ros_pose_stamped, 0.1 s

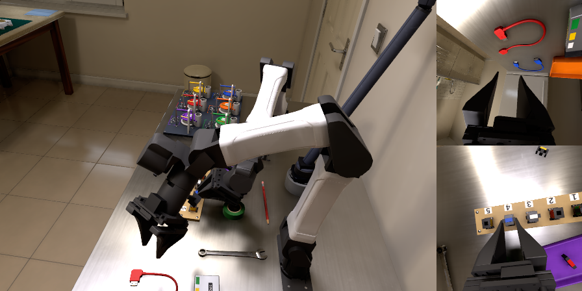R 314 101 859, 56 -4 -83, -4 -100 2, 25. L 386 361 940, 45 53 -72, -79 61 -5, 41. Camera 261 778 1511, 1 -81 -58, -100 -5 6
right_pose: {position: {x: 0.3140, y: 0.1010, z: 0.8587}, orientation: {x: 0.956, y: -0.017, z: 0.294, w: 0.017}}
right_gripper: {position: 0.0248}
left_pose: {position: {x: 0.3858, y: 0.3612, z: 0.9401}, orientation: {x: -0.420, y: 0.828, z: 0.146, w: 0.343}}
left_gripper: {position: 0.0411}

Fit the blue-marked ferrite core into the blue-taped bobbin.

right_pose: {position: {x: 0.3140, y: 0.1009, z: 0.8589}, orientation: {x: 0.956, y: -0.017, z: 0.293, w: 0.017}}
right_gripper: {position: 0.0188}
